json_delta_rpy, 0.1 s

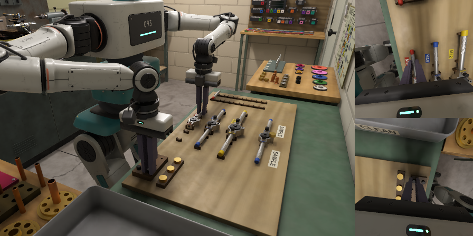R 331 -314 46, 0 0 -100, -100 -2 0, 12. L 317 112 38, 0 0 -100, 100 2 0, 11. Base. Camera 656 -789 483, -40 80 -45, 89 45 0

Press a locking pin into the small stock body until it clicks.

{"right": {"grip": 0.05}, "left": {"position": {"x": 0.0, "y": -2.0, "z": 0.0}, "grip": 0.00}}
